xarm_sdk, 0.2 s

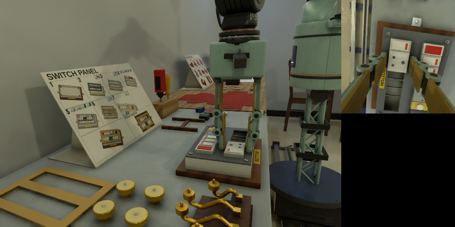R 343 947 79, 0 0 -100, 100 1 0, 54. Base. Camera 284 1505 304, 38 -89 -26, -92 -38 -5
arm.set_servo_cartesian([343.0, 946.9, 78.7, -180.0, 0.1, 90.6])
arm.set_gripper_position(260)
base.move(0.0, 0.0, 0.0)

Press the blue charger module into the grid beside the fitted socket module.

arm.set_servo_cartesian([343.0, 947.2, 79.6, -180.0, 0.0, 90.6])
base.move(0.0, -0.1, 0.0)
